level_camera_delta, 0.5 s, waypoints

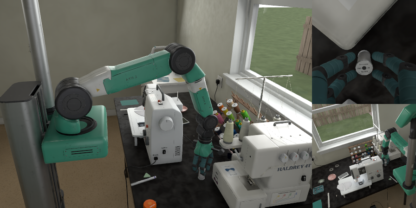R 212 743 981, 0 100 0, -56 0 -83, 28, tips 18 -22 147, 18 22 146, -18 22 146, -18 -21 147. Camera 795, 0 40 92, 100 0 0

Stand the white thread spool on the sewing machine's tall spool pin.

R500503500500500500486t500505499i500495499m500495499r500506499
